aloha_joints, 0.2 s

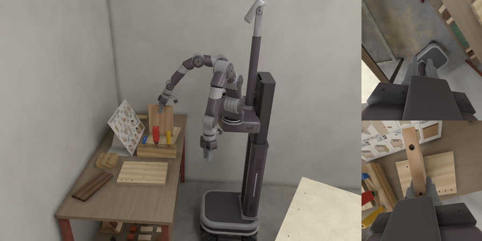R joints -3 24 49 67 -9 20 18, 564 -178 995, 35 -4 -94, -12 -99 0, 22. L joints 61 15 27 120 1 18 -26, 204 444 1011, 1 0 -100, 58 -81 0, 22. Torso joints 808. Base. Camera 235 1766 1908, 8 -89 -45, -100 -9 0
[1.058, 0.262, 0.463, 2.099, 0.022, 0.309, -0.455, 0.24, -0.044, 0.428, 0.847, 1.170, -0.163, 0.349, 0.310, 0.24, 0.808, 0.000, 0.000, 0.000]

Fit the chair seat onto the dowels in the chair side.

[1.053, 0.262, 0.461, 2.098, 0.018, 0.312, -0.447, 0.24, -0.042, 0.450, 0.853, 1.159, -0.164, 0.330, 0.311, 0.00, 0.808, 0.000, 0.000, 0.000]
